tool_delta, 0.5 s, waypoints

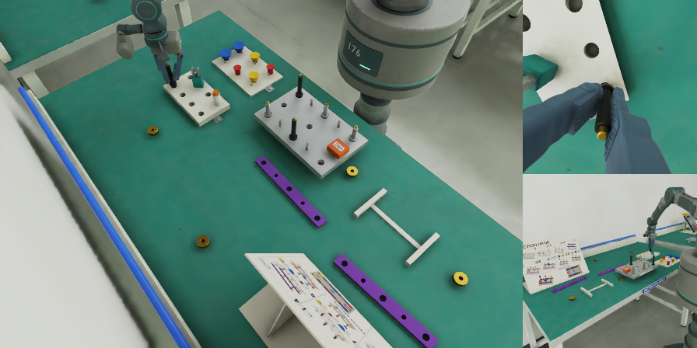R -311 776 864, -1 100 0, -100 -1 -7, 10. Base. Camera 1652, -3 84 54, 100 3 0

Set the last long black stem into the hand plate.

R522472440501500477490 B500500500
